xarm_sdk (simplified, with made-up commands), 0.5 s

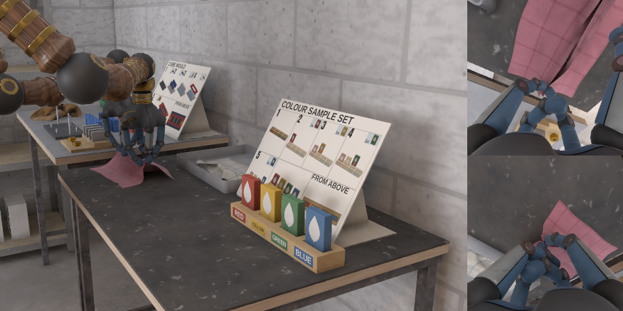R 562 101 69, -1 4 -100, -18 98 4, 0, tips 0 25 139, 12 0 179, 0 -24 98, -8 0 176. L 519 298 69, 1 0 -100, -8 -100 0, 94, tips 0 139 161, 9 0 177, 0 26 113, -11 0 178. Base. Camera 374 -1431 487, 28 92 -26, 96 -30 -1
right.set_servo_cartesian([561.6, 101.2, 69.3, 177.5, 0.1, -169.8])
right.set_gripper_position(0)
right.move_thumb(0.0, 24.6, 139.3)
right.move_index(12.2, 0.1, 178.6)
right.move_middle(0.0, -23.5, 97.7)
right.move_ring(-7.5, -0.1, 176.3)
left.set_servo_cartesian([518.8, 297.8, 68.5, 180.0, -0.3, -4.9])
left.set_gripper_position(408)
left.move_thumb(0.0, 139.1, 160.6)
left.move_index(9.3, -0.2, 177.2)
left.move_middle(0.0, 25.6, 113.2)
left.move_ring(-10.7, 0.4, 178.4)
base.move(0.0, 0.0, 0.0)

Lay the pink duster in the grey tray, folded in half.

right.set_servo_cartesian([577.7, 99.5, 141.8, 179.4, 5.8, -169.7])
right.move_thumb(0.0, 30.6, 130.8)
right.move_index(3.3, 0.1, 173.8)
right.move_middle(0.0, -23.4, 105.5)
right.move_ring(-2.7, -0.1, 174.0)
left.set_servo_cartesian([539.8, 297.4, 140.6, 181.4, -5.6, -4.9])
left.set_gripper_position(409)
left.move_thumb(0.0, 138.5, 161.2)
left.move_index(3.0, -0.1, 173.8)
left.move_middle(0.0, 25.7, 114.0)
left.move_ring(-3.3, 0.4, 174.4)
